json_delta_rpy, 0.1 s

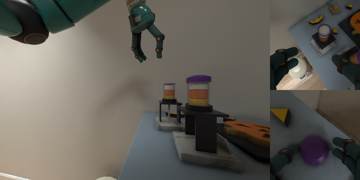R 409 -585 823, 18 -52 -83, -86 -49 12, 64, tips 0 -41 146, 12 40 146, -12 40 147. L 523 -66 1090, 42 -35 -84, -76 -64 -12, 62, tips 0 40 146, 12 -39 146, -12 -39 147. Base. Head -1 0. Camera 183 -2 960, 100 -2 0, -2 -100 0

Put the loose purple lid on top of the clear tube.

{"right": {"position": {"x": -0.3, "y": 0.6, "z": -1.0}}, "left": {"position": {"x": -9.6, "y": 16.6, "z": -2.1}, "grip": 0.50}}
